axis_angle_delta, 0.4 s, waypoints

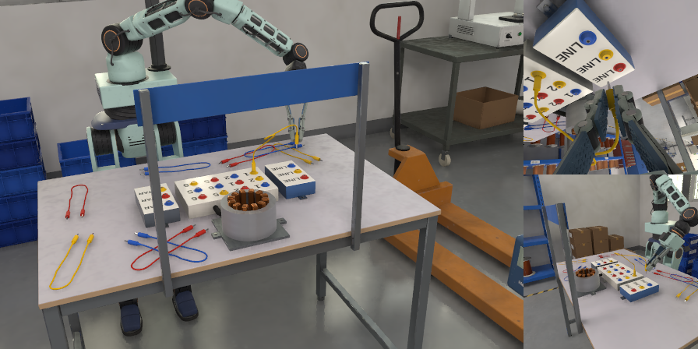R 513 450 958, 59 -25 -77, 38 93 -1, 11. Base. Camera 1983 -203 1546, -86 31 -41, 35 94 -3

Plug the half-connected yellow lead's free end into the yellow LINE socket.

position: 1.4 -0.5 -4.3; rotation: -0.16 -0.99 -0.03 2.9; gripper: 0.0
base: 0.0 0.0 0.0
